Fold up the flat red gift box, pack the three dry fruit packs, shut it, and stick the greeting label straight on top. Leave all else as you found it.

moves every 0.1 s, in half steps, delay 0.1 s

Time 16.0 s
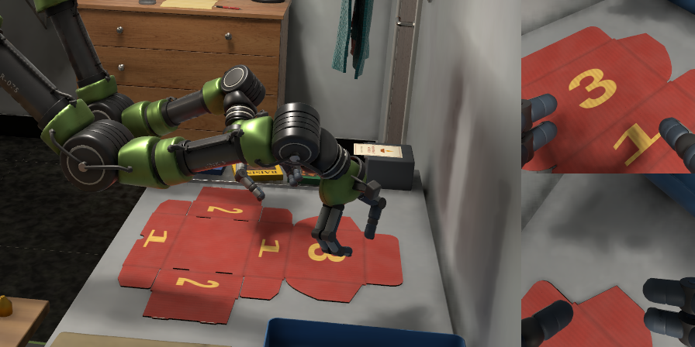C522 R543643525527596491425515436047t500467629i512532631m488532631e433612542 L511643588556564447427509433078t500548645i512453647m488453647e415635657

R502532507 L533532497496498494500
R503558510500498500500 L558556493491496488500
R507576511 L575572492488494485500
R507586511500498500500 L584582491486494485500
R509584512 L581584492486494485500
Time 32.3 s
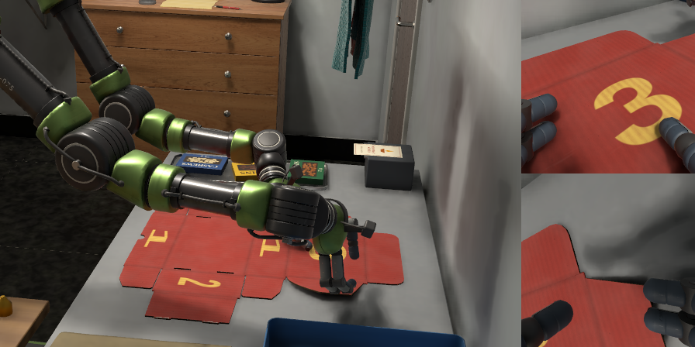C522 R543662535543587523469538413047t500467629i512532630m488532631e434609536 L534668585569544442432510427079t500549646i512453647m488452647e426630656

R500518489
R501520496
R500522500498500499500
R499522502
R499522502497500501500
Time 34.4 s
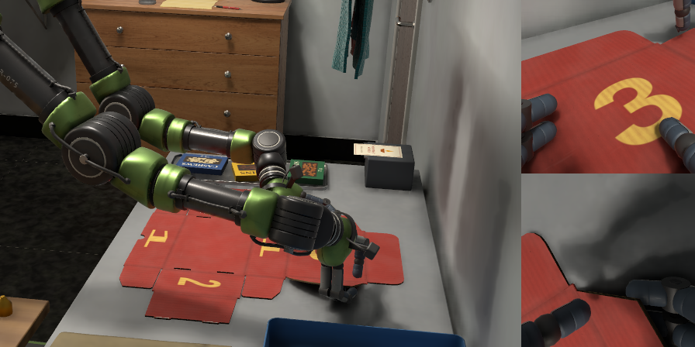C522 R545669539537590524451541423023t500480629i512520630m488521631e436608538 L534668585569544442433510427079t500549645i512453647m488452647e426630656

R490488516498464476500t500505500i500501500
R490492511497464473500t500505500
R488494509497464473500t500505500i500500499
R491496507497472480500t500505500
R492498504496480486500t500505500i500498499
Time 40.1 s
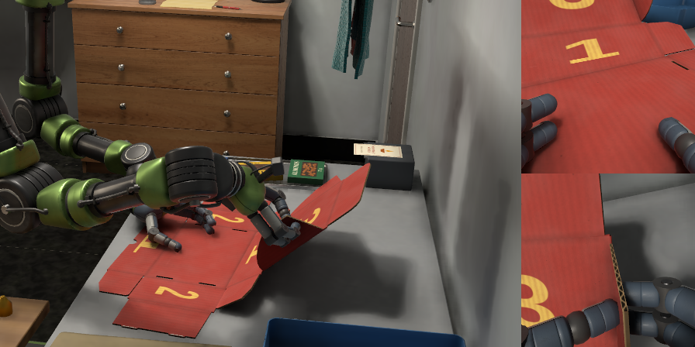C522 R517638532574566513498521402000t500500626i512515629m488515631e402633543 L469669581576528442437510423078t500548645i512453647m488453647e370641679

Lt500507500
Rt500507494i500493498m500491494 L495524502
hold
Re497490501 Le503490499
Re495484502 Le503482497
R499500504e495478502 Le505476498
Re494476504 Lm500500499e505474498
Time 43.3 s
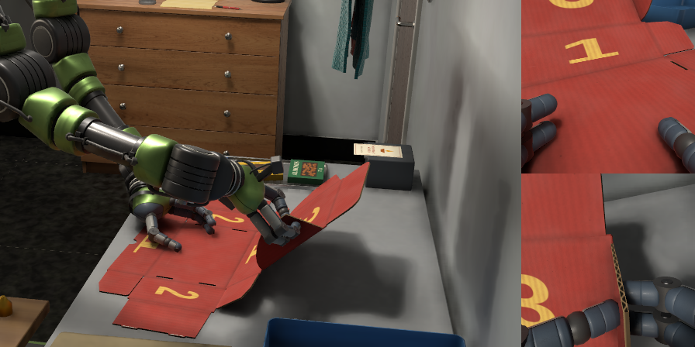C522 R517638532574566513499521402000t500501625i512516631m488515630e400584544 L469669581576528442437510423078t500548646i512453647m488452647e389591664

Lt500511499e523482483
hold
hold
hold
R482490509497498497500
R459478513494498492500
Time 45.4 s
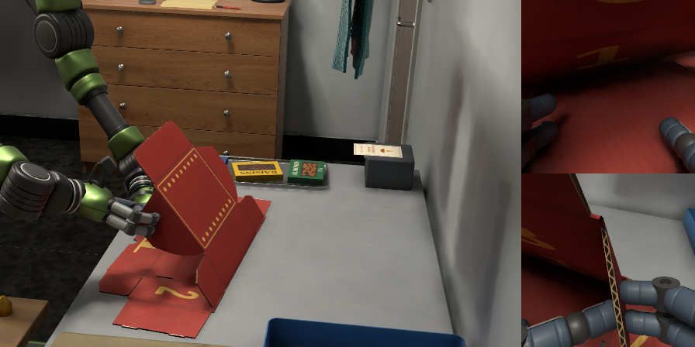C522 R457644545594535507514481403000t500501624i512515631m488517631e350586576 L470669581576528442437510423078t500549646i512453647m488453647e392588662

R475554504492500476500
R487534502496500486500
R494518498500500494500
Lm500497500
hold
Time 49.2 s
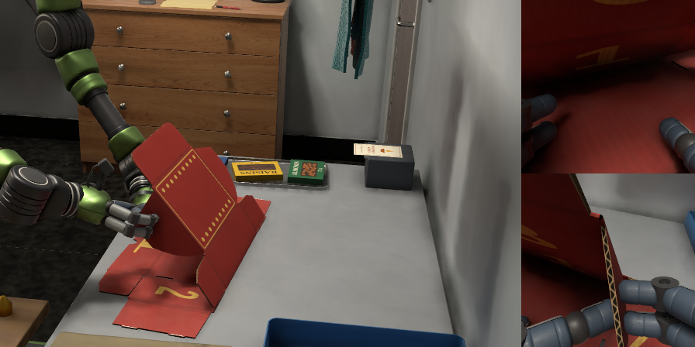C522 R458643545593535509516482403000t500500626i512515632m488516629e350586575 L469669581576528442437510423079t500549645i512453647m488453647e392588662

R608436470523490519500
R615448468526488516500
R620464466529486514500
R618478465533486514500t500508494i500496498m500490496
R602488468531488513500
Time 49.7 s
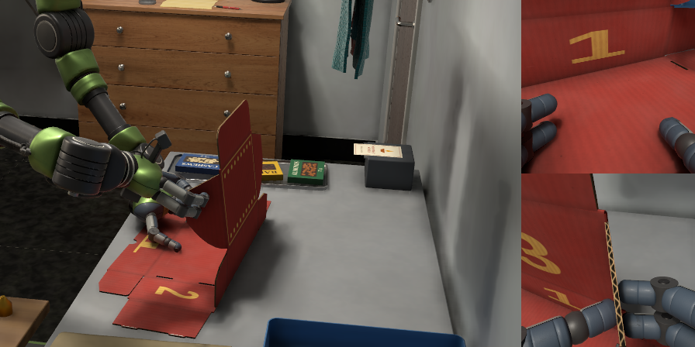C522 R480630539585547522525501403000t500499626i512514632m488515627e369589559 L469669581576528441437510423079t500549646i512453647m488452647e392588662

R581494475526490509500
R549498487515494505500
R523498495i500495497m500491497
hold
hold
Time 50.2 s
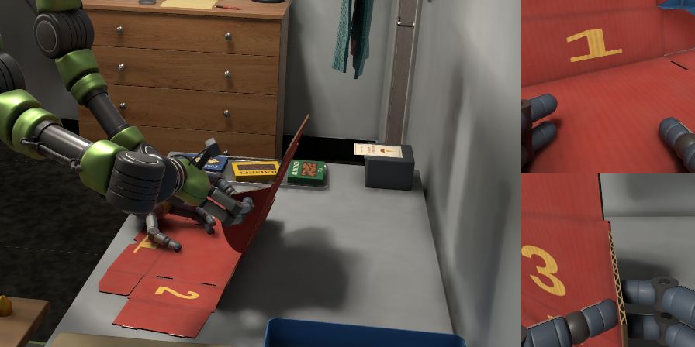C522 R496629534580548535530518406000t500500626i512515632m488515627e387585546 L469669581576528441437510423079t500549646i512453647m488452646e391588662

Rt500506495i500496498m500494499
Rt500502498i500498499m500498499
Rt500499500i500501500m500501500
R501498498t500498500i500502500m500502500
Rt500497500i500503500m500503500
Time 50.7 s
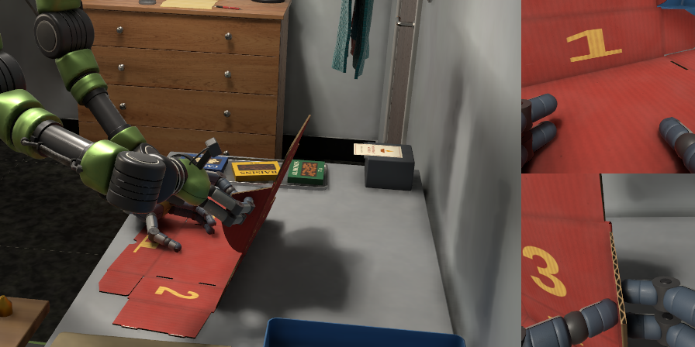C522 R496629535580548535530518406000t500499626i512516632m488516627e387585546 L469669581576528441437510423079t500549646i512453647m488452646e392588662

Rt500496500i500504499m500504500
R500500500t500481502i500511499m500514502
Rt500476503i500517502m500526515
Rt500479503i500514502m500527515
Rt500484501i500508500m500513509
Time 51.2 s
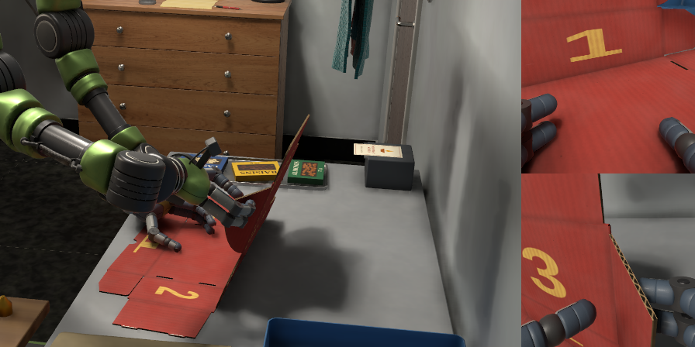C522 R496628534580548535530518406036t500479629i512529633m488535636e387585546 L469669581576528441437510423079t500549646i512453647m488452646e392588662

Ri500501497m500498498
Rt500495500m500491493 Lm500495501
Rm500491491
R498500499i500499499m500493492
hold
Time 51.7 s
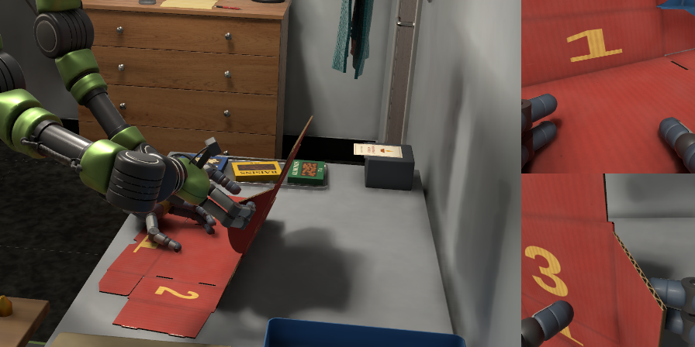C522 R496628534580548535530518406049t500468629i512532631m488534634e387585546 L469669581576528442437510423079t500549646i512453647m488453647e392588662

R495498496
R491494495498498499500 Lm500494500
R475486487491494497500
R458476481482490492500 L495522502
R443466476474484489500 L493514502507502505500
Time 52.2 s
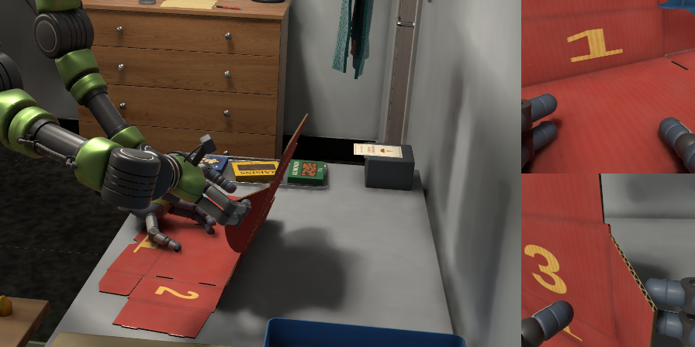C522 R493627533580548535532515407047t500468629i512532630m488532630e386585546 L469669581576528442437510423079t500549646i512453647m488453647e392588662

R437464474469482487500 L493502502510506508500
R437468480466480488500 L494480500512510515500t500512499m500494499
R439480493465480492500 L496460494515512518500t500506499i500501500m500497499
R441502522461482501500 L499450485515512522500t500487500i500507500m500508500
R447524549461484510500 L503456478514510526500t500471499i500516499m500518500
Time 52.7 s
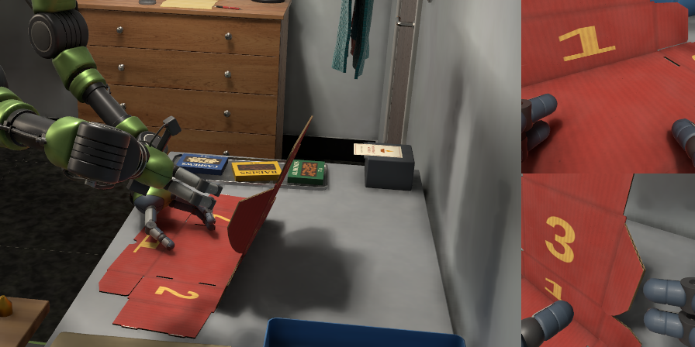C522 R480621529580550534545489411047t500468629i512532630m488532630e379587550 L469665580570539440432509427090t500558645i512453647m488447646e387589666

R448540564459486513500 L504470476513508530500t500497500i500498500m500503500
R450542565459486515500 L509478475513504530500t500504500m500498500
R448538558457488515500 L509482480515502531500
R445530553457488513500 L509482486519498530500t500503500
R441522543456488510500 L510482495522494529500
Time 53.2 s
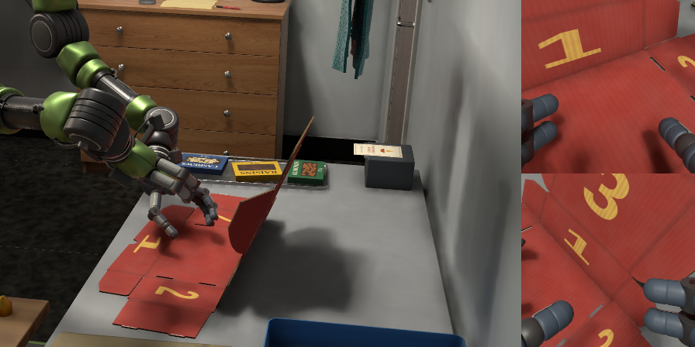C522 R468629541571567524556468424047t500468629i512532630m488532630e367589560 L470660575557559442428501431078t500549645i512453647m488453647e388588665

R438514538457488508500 L512480502524492528500
R437504529456488506500 L514480509524488528500
R439498523456488504500 L518478515527484526500
R440488515454488503500 L520476522527478524500
R442482509457488502500 L520474526529476521500
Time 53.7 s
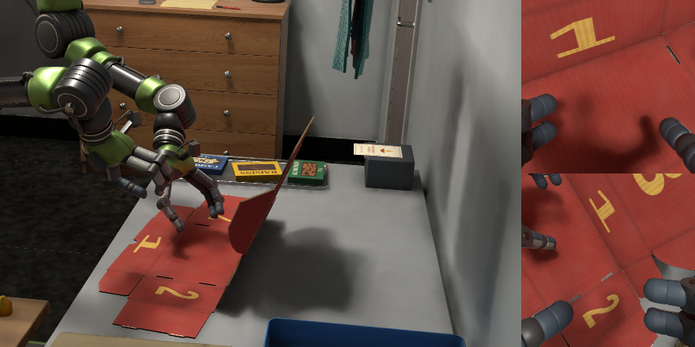C522 R455631548566575506564448443047t500468629i512532630m488532630e352587567 L473656577546579459434500425079t500549645i512453647m488452647e392588662

R449480506462490499500 L519476526524478517500
R461482503471492498500 L514480520519482513500
R477488500483496500500 L508488513512488508500
R489494500
hold
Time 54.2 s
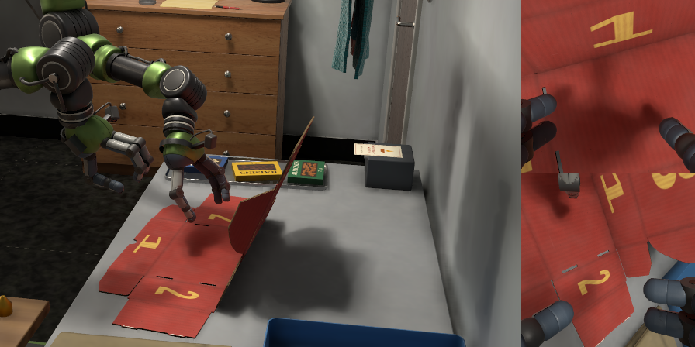C522 R446628548566575493567437460047t500468629i512532630m488532630e339584568 L476652581541588478445505417079t500549645i512453647m488452647e395587660

hold
hold
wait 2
R497498503
R495498502
hold
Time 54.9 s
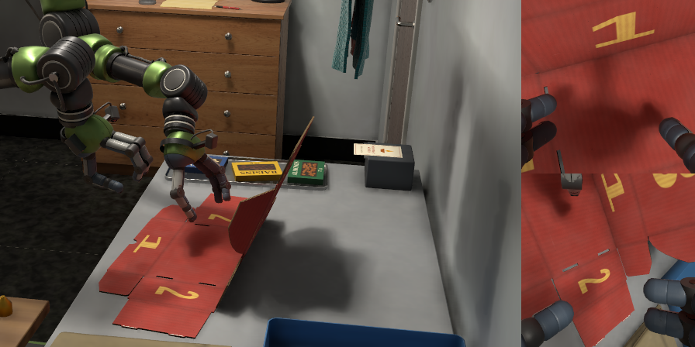C522 R446628548565575492567437460047t500468629i512532630m488532630e339584568 L476652581541588478445505417079t500549645i512453647m488452647e395587660

hold
hold
R496508511499494502500 L501502503499496502500t500503500i500497500m500497500
R493520521499486504500 L506504502501490504500t500512500i500488500m500488500
R490538535497474508500 L509508503503484510500t500513500i500487500m500487500
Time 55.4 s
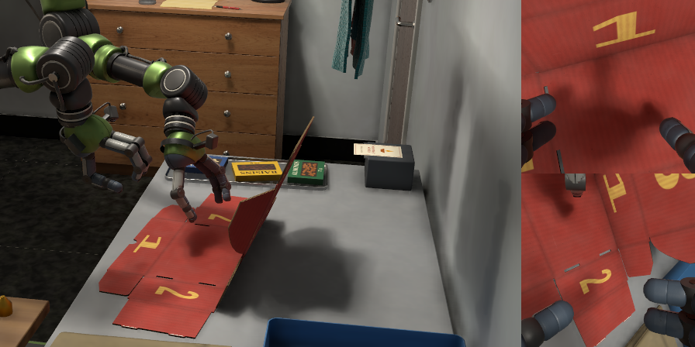C522 R446628549565576493568438462047t500468629i512532630m488532630e339584568 L477652582541589479446505416082t500550645i512451647m488451647e395587660

R487550542497466509500 L514510503504480512500
R485556548496460511500 L516512503505478515500
R485558550496460511500 L518512502505476517500
R484558552496460511500 L518512502505476517500
R486560552496460511500 L518514504505476517500
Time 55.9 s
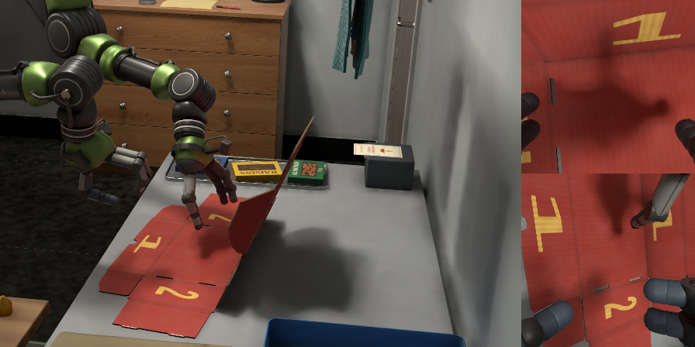C522 R443640558559580508580443483047t500468629i512532630m488532630e339584565 L480655582534593488459503409105t500562646i512440647m488439647e399586656

R486560552496460511500 L518514504505476515500
R487560549496460511500 L518516504505476515500
R487566542499464510500 L514524503504480512500
R491574531499468508500 L509534503503486510500
R495578520499476504500 L503548503
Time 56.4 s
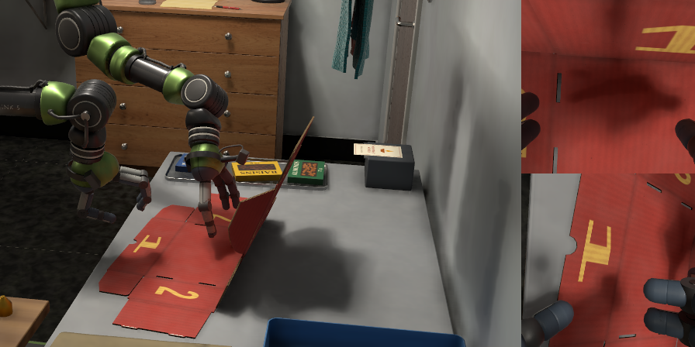C522 R440654569548585521586449509047t500468629i512532630m488532630e343586561 L484659583525597496475503403105t500562645i512440647m488439647e406583652

R499576510499484502500 L501552503
R501560504500490500500 L497550501500498500500
R500544500 L498542499
R500526500 L498532499
R500518500 L497528503
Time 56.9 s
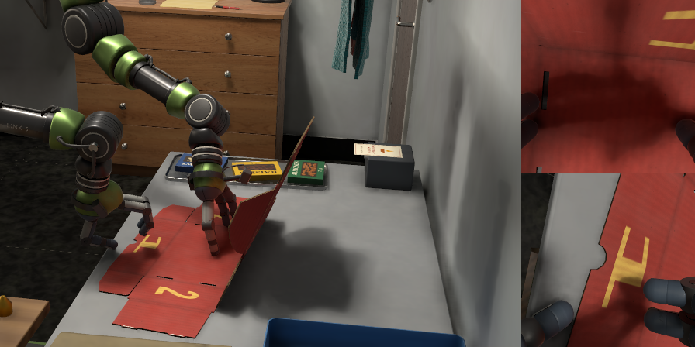C522 R440668571545586526585450518047t500468629i512532630m488532630e347587561 L485668583524597497478502403106t500561645i512440647m488437646e410581649

Lm500503501
L496528505
Rt500498501 Lm500504501
hold
Lt500502501m500505502
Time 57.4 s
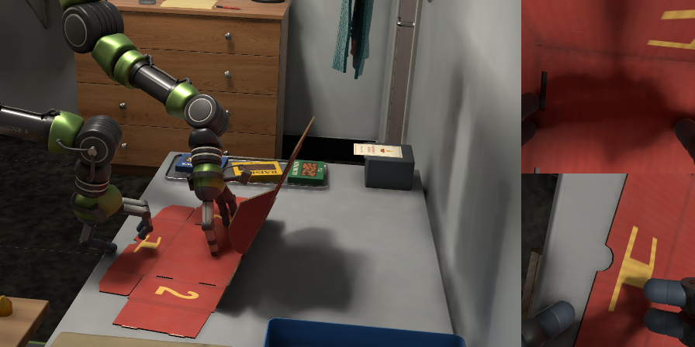C522 R440669571544586526585450518046t500469628i512532630m488532630e348587561 L485668582524597496477502403106t500561645i512440647m488437645e411581648

Rt500497502 L496528505
R509502499 Lm500506503
R513504498 Lt500502500m500507503
R518506496t500496502
R523506495
R525506494 Lt500502500m500508503
R525506494
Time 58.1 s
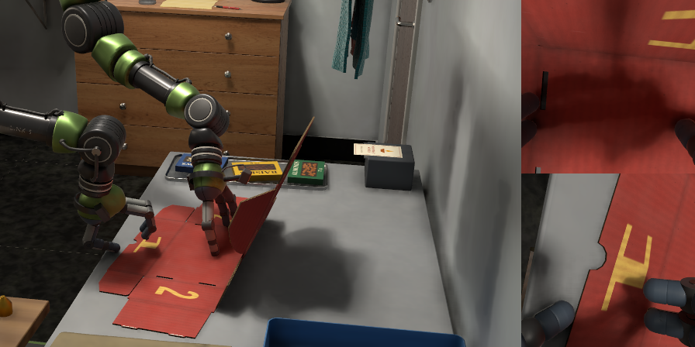C522 R441669571544586526585451518046t500468629i512532630m488532630e351587561 L485668583524597496478502403106t500561646i512440647m488437646e411581648

R521506495 Lt500503500
R519506494t500496502
R519506494 Lm500509502
Rt500497503
R515500495t500498503
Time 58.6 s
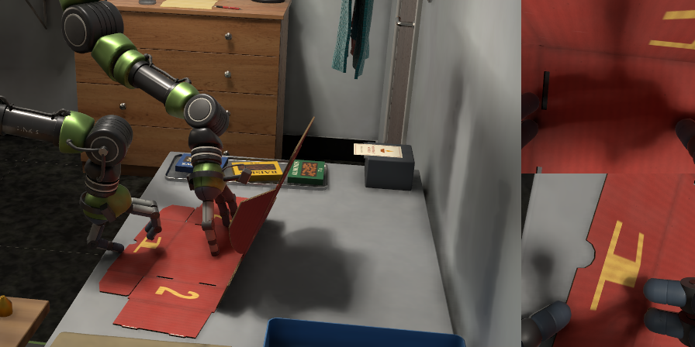C522 R444669570543586526586452518049t500466629i512532630m488532630e353588561 L485668583524597497478503403106t500562646i512440647m488438647e411581648

R515494495t500499503
R515486495 Lm500509502
R515480495t500502501 Lt500502499
R515472495498498499500t500504500
R518464496497498503500t500507499
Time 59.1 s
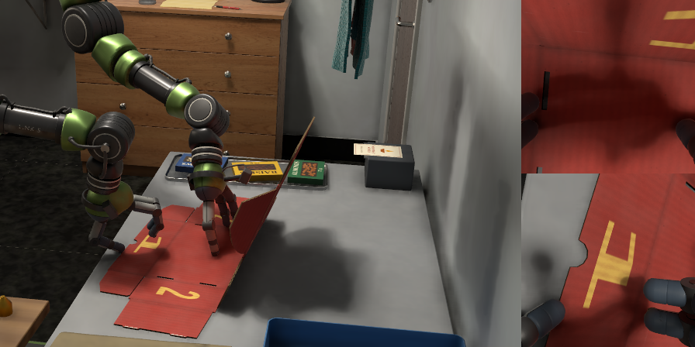C522 R445667570544586526586451517054t500461632i512532630m488532630e353588561 L485668583524597497478502402106t500562646i512440647m488438646e411581648

R525458494498500506500t500508498 Lt500501500m500510503
R534454493500502506500t500509497
R534458488507508505500t500505498
R532464486513518500500t500500499 Lm500511503
R530470481519528494500
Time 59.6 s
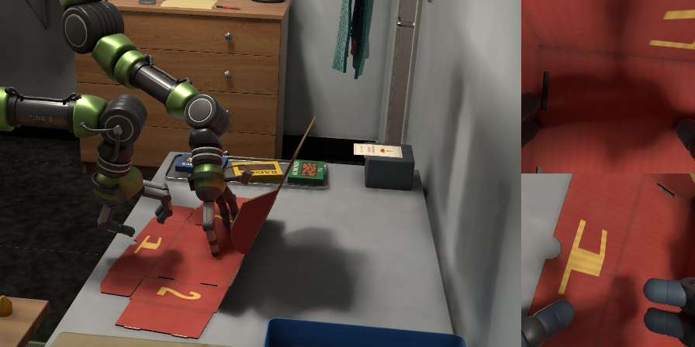C522 R449659569541588525587454518047t500468630i512532630m488532630e358588561 L485668582524597497479503402106t500562645i512440647m488438646e411581648

R528476480522534491500
R526482480522538486500 Lt500501501
R526488481520538486500 Lm500512503
R524492481518540485500
R524498481515542486500
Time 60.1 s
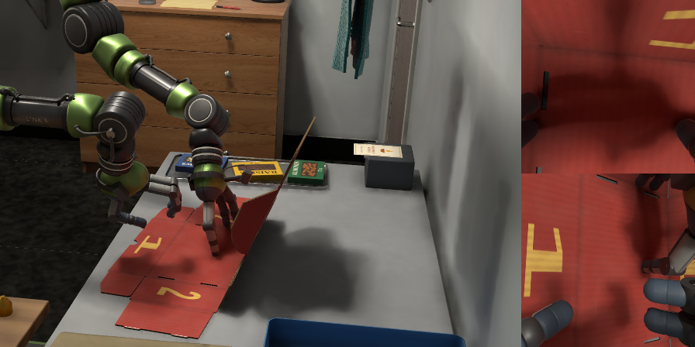C522 R456653565553580526584448488047t500467630i512532630m488532630e357588562 L485668582524597497479503402106t500562645i512440647m488438646e411581648

R521504482513544488500
R519510481512544491500 Lm500513503
R519512481511544493500
R521514482510544495500
R523514483509546499500
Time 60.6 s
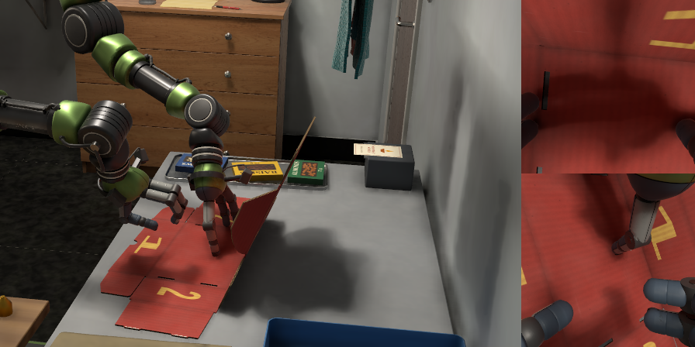C522 R460653561566574516572444460047t500467630i512532630m488532630e354588563 L485668583524597497479502402106t500562646i512440647m488438646e411581648

R525514483508546501500
R530514481509544505500
R532518482510542508500 Lm500514503
R531518483507534509500
R525518488506526506500
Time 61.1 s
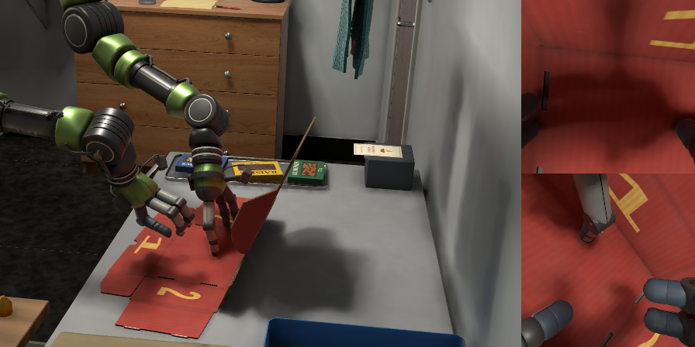C522 R466656557567574496553449432047t500467630i512532630m488532630e356588563 L485668583524597497479503402106t500562646i512440647m488438646e411581648

R517512493
R510508497501508503500 Lt500500499
Lt500499500
Lt500499500m500515503
R503502499 Lt500500501
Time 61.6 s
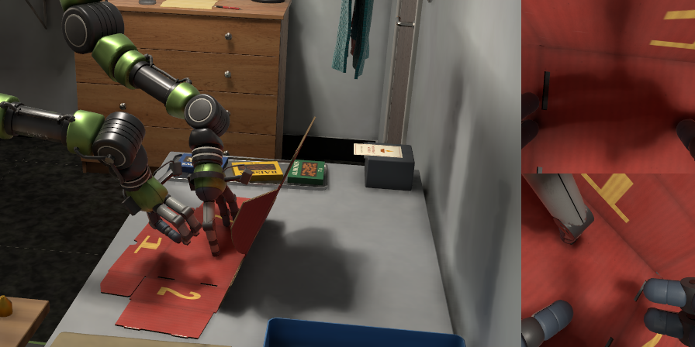C522 R469658555564576490545452425047t500467630i512532630m488532630e359588562 L485668583524597498479503402106t500562645i512440647m488438646e411581648

Lt500500501
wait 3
Lt500499501m500516503
R503502497
R505504498
hold
R505502498
Lm500517503
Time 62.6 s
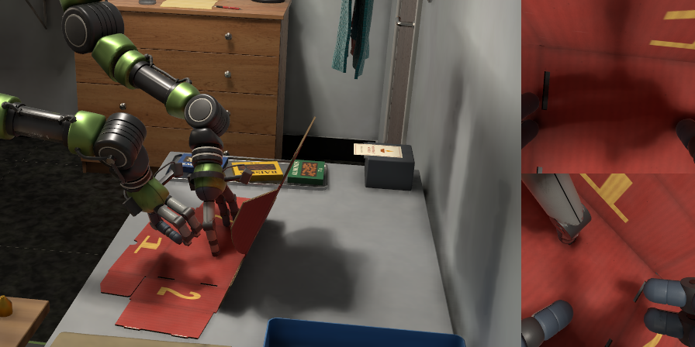C522 R470659555564576490545452425047t500467630i512532630m488532630e360588562 L485668583524597497479503402106t500562646i512440647m488438646e411581648

hold
hold
R495500502500492500500
R488496509497482501500
R478492514493470502500 Lt500498500
R471488517490462503500
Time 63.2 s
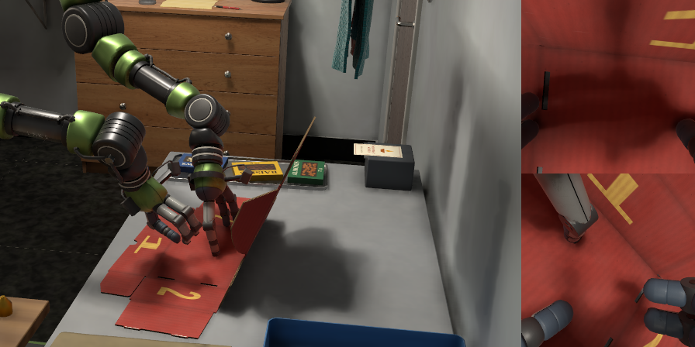C522 R468658555564576493550452428047t500467630i512532630m488532630e359588562 L485668583524597497479503402106t500562646i512440647m488438646e411581648

R466486520490458505500 Lm500518503
R463486521490456505500
R465486522488454504500 Lt500498501
R465486522488454504500
R465486522488454504500
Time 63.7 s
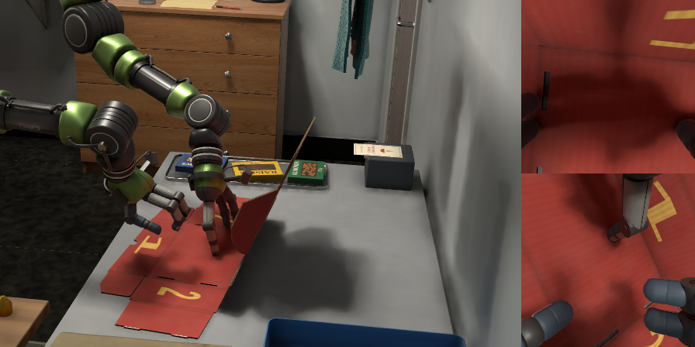C522 R461655560562578508571448452047t500467630i512532630m488532630e355588563 L485668583524597498479503402106t500562645i512440647m488438646e411581648

R465486522490456505500 Lm500519503
R462496523488456504500
R458508523485456505500
R449526525483456507500 Lt500497502
R445538525483458507500
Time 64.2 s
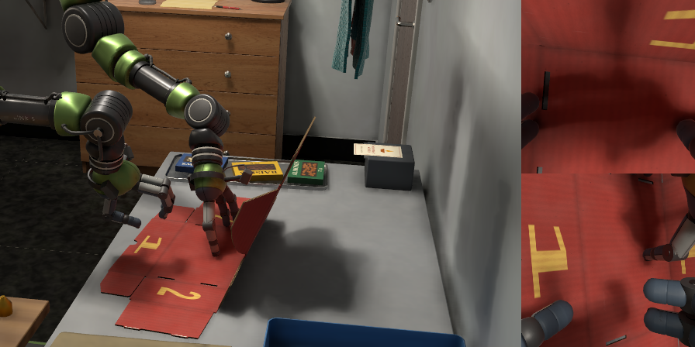C522 R451654566555581520583447484047t500467630i512532630m488532630e352587563 L485668583524597498479503402106t500562645i512440647m488438646e411581648

R449550525483460507500
R457556521483462505500 L494530504
R474560514488468504500 Lm500520502
R488558509493476502500 L494532504
R501546503
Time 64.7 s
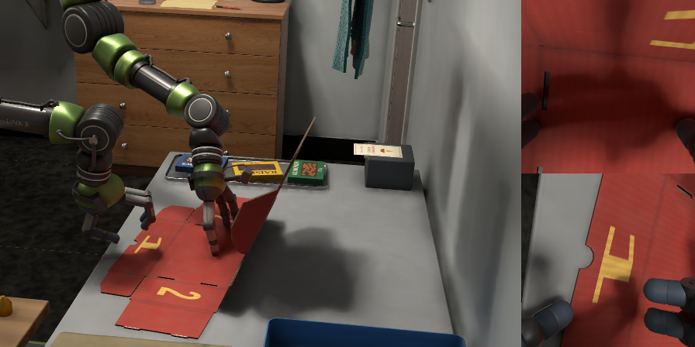C522 R441665570546586524586450515047t500467630i512532630m488532630e348587561 L485668583524597497479502402106t500563646i512440647m488439646e411581648

R504532499 L494534504
Lt500496501m500520503
hold
Rt500497501
hold
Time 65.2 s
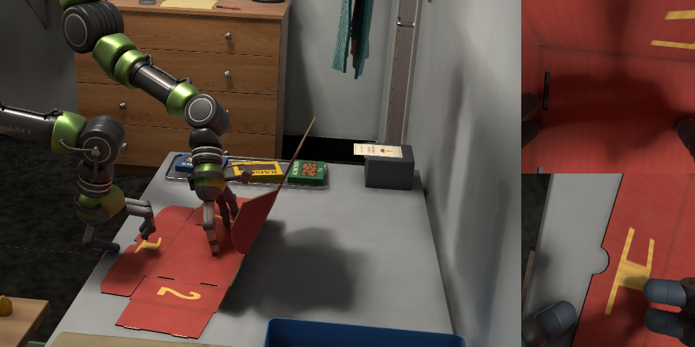C522 R441669571545586525585450518045t500470628i512532630m488532630e350587561 L485668583524597497479502402106t500563646i512440647m488439646e411581648

Rt500496502 Lt500495501
hold
R508506496t500495502
R510506495 Lt500495501
R515506493t500494503 Lm500521504
R520508490500498500500
R522508491t500494503
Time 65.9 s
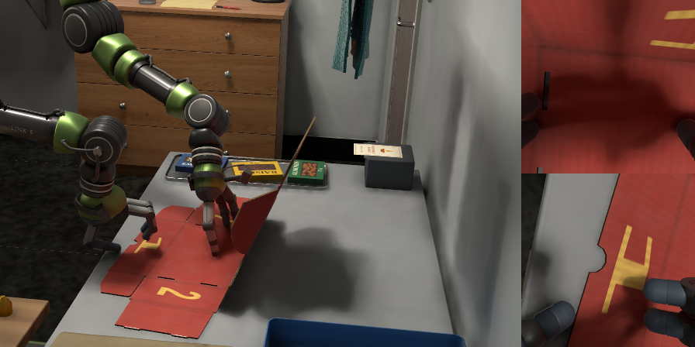C522 R442669570544586525585451518046t500469628i512532630m488532630e351587561 L485668583524597497479503402106t500563645i512440647m488438646e412581648

R524508492 Lt500495501
R524508493t500493503
R525508494 Lm500522503
R526510492t500495504 Lt500494502
R524510492501500496500t500496504
